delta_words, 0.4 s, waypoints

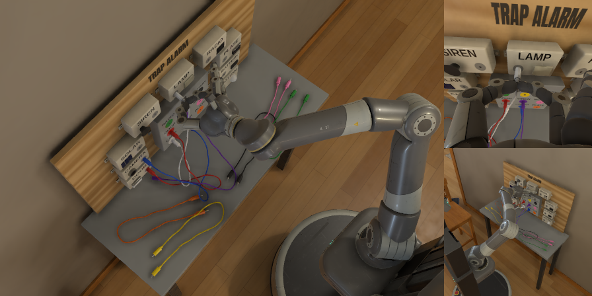R -71 1152 616, -72 39 58, 63 0 78, 0, tips 0 -14 158, 30 125 157, 0 9 160, -30 125 157. Base. Camera 1490, 2 92 38, 100 -3 0

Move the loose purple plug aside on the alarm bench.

R left 7 up 1 away 5 tipaway 1t500511493i500493506m500481488r500493506 B500500500
